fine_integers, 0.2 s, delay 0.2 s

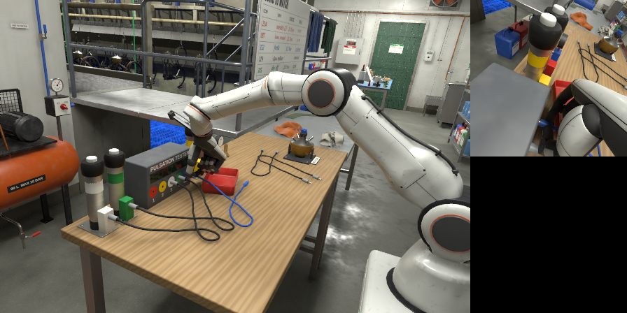R 801 -224 45, 21 19 -96, -8 -97 -21, 0, tips 25 52 154, 27 79 157, 9 64 88, -14 62 79, -32 60 71. Base. Camera 233 664 531, 39 -85 -35, -89 -44 8
80053,-22358,4539,-29149,1443,-3045,0,2459,5222,15432,2684,7912,15663,908,6369,8842,-1447,6184,7890,-3176,5990,7143,0,0,0

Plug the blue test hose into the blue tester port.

80508,-22393,4525,-29149,1436,-3048,0,2687,6623,14739,2882,6615,14892,906,6366,8852,-1460,6185,7864,-3106,5993,7170,3,5,1
